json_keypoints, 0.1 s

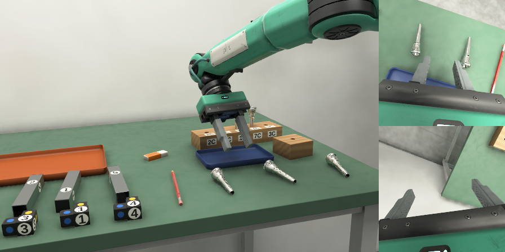R 667 -27 267, 2 3 -100, 8 100 4, 110. L 575 502 67, -60 30 -74, 46 89 -1, 44. Camera 140 1192 319, 62 -75 -25, -78 -63 -3
{"right": {"points": [664.7, -31.5, 386.8, 661.5, -92.1, 264.6, 672.2, 37.4, 269.2]}, "left": {"points": [647.0, 465.3, 155.6, 590.0, 530.0, 66.2, 560.6, 473.2, 66.8]}}

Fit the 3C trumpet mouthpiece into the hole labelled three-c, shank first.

{"right": {"points": [664.7, -31.6, 386.9, 661.5, -92.3, 264.7, 672.0, 37.2, 269.3]}, "left": {"points": [665.6, 495.4, 156.5, 613.4, 563.5, 66.8, 580.5, 508.6, 67.1]}}
